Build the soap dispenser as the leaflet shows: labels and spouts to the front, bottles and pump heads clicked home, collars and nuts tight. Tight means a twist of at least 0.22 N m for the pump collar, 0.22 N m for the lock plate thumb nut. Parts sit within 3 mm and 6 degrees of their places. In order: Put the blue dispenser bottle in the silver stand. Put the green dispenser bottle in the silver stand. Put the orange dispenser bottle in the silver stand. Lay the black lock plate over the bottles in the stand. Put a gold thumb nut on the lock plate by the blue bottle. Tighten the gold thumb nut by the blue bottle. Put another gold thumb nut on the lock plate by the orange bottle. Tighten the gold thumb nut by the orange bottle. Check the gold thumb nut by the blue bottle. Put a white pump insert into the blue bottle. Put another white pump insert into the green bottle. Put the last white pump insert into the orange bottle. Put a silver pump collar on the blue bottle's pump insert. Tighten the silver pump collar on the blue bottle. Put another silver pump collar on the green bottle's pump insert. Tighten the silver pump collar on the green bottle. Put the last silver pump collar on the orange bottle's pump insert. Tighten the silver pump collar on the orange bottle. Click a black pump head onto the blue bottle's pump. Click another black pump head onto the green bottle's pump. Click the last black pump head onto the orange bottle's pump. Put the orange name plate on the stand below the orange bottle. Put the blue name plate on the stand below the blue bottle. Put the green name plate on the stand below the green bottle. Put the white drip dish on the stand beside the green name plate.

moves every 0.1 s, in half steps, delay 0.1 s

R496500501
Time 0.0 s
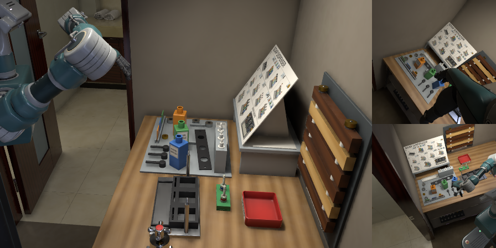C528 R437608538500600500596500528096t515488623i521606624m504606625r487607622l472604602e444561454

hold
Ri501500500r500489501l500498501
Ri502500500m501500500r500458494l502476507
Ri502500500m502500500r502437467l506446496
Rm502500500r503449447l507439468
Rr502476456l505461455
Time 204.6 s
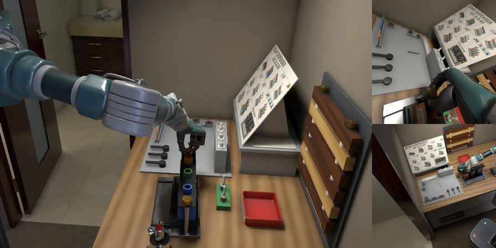C528 R506655492499600499572501570020t515530624i524565626m506566625r491540564l478539558e476573401

R499498503499606498500t502516495i499492497m500490496r500500497l501501498
R499498503499612498500m500491497l500500498e515538578
R498498501499614498500t503517495r500500497l500500498
R498498501499614498500t502516495i499493498l500500498e509530593
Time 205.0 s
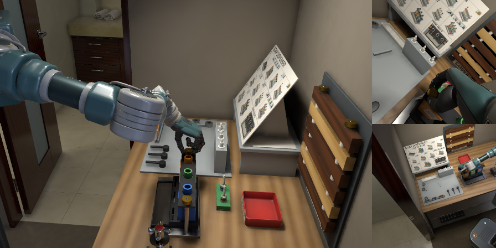C528 R506655493499600500600501500019t514530624i524564625m507565625r491540561l479540555e478582415

R498498501500612500500t501507498i499497499m500497499r500500499l500501500
R498498501498608501500t500499500i500501500m500501500r500500502l500500501
R496498501498574501500t500499500m500501500r500500502
R496498500497530499500t500499500i500502500m500502500
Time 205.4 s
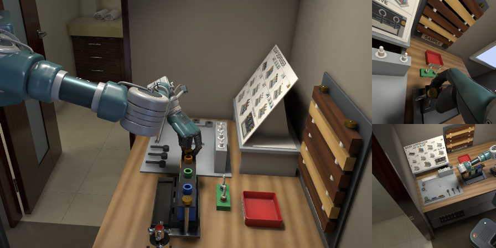C528 R507655493500600500570500428022t514529624i524565625m507567625r491540561l479540555e478589431

Rt500498500i500502500m500502500
R496500500500498500500t500495500i500505500m500504500
R496500501500462500500t501494500i500506500m500503500r500500502l500500502e504486477
R499500503500418500500i500504500r499500503
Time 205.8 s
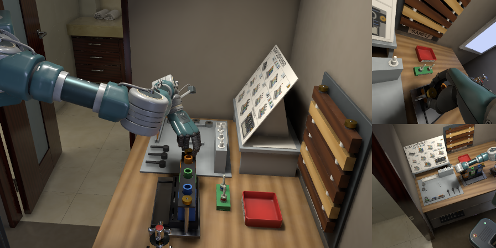C528 R506655493500600500568500427029t514526624i524569625m507570625r491540562l479540555e478588430

R499498498500394500500t501498500r499501503e505462417
R497498497500388500500r500500502l500500502
R496498500500388500500r500500502e493460408
R496498501500388500500t500502500m500498500l500499502
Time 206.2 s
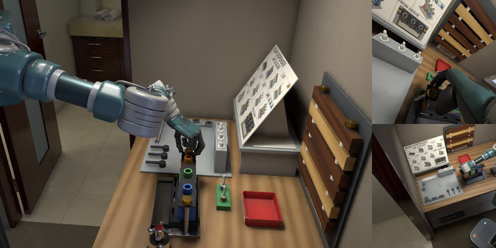C528 R506655492500600499599500485034t515522624i524572625m507571625r490540565l478540558e478582416

R499496503500386500500t500505500i499494500m500495500
R498498501501388502500i499490500e489452442
R498496501503426501500t500504500i500494500m500495500
R499496503504470499500t500504500i500501500m499500500l501500500
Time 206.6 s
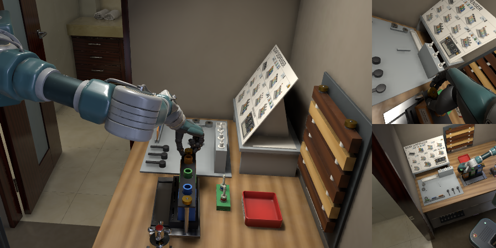C528 R506655492499600498573502568025t515527624i524566626m507567625r490540566l478539560e476572400

Rt500504500m500501500
Rt500501500i500499500m500498500
R498500501500504500500t501509497i499493499m500493498r500501498l500500498
R498500501500538500500t501509497r500500497
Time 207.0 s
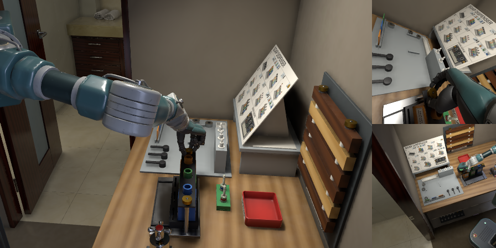C528 R506655492500600499569501573024t515528625i524567625m506567626r490540566l479539560e475571400

R496500501500582500500t501510497r500500497l501500497
R496500501500606500500t501512497i499494499m500493498r500500497
R496498501500612500500t501514496i499493498m499492497r500500497l501501497
R496498501499614498500t502516495i499492497m499491496r500500497
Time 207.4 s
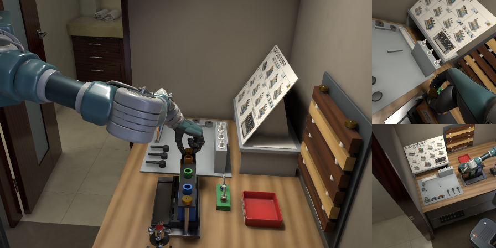C528 R506655493499600500598501521020t515530624i523564625m507565625r490540562l479539556e477581410

R496500501497614499500t501515496i499493498m499492497l500500498e509530597
R496498501498612501500t501506498i500497499m500497499r500501500l500499500e505522599
R496498501498608501500t500499500i500501500m501501500r500500502l500500502
R496498501500574500500t500498500i500502500m501501500l500500502
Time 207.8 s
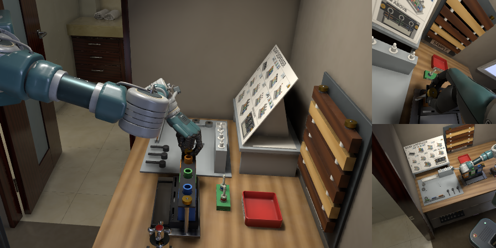C528 R507655493500600500581500441020t515530624i524564625m506566625r490540561l479539554e478588429

R496498501500530500500t500498500i499502500m500502500
Rt500497500i499502500m500501500
R496498500498498501500t500495500i500505500m500504500
R496500501499462498500i500505500r500500502l500500502e507480478
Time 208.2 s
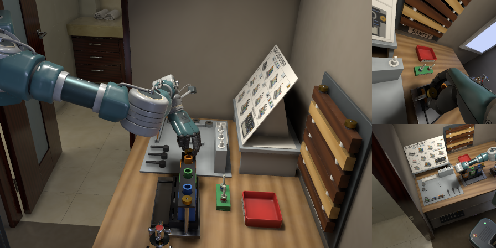C528 R506655493500600500565500424025t515527624i523567625m506568626r490540562l479539556e478589432

R499500503500418500500
R499498498500394500500i500501500r500500502
R497498497500388500500r500500502l500500502e498466409
R496498500500388500500t500499501
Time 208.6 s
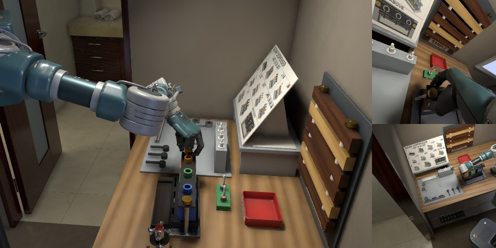C528 R506655493499600499593500464033t515523624i523572625m507571626r490540564l478539558e478584421

R496498501500388500500t500500501i500499500m500498500e487464415
R498498501502386499500t501506500i500493500m500494499
R498498501503388501500t501506500i500490500m500494500e490450444
R500498500503426501500t500505500i500495500m500495500
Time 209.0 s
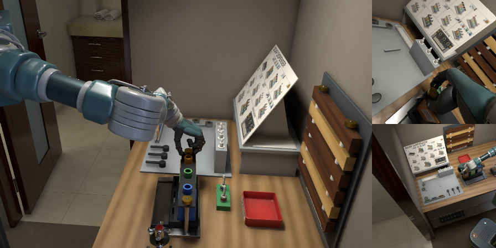C528 R506655493500600498589501546031t515524625i524570625m507569625r490540566l478539559e476576404

R499496503502470499500t500504500i500501500m500501500
Rt500501499i500497499m500498499
R496498501502502499500t501510497i499493498m500494498r500501499l501500499
R496500501500538500500t501516495i499489497m499491497r500500497l501500497
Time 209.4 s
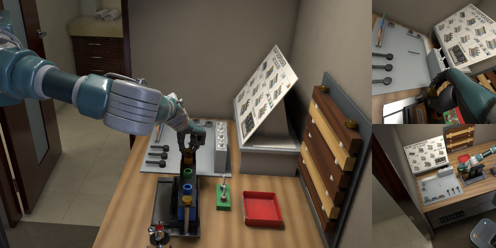C528 R506655492500600499568501573023t515528625i524566626m507567625r490540566l478539559e476571400

R496500501500582500500i499492498
R498500501500608500500t502515496i499492498m499491497r500500497
R498498501500614500500t503517495i498491498m500490497r500500497l501500498e513540574
R498498501499614498500t503519494i498490497m500489496l501500498
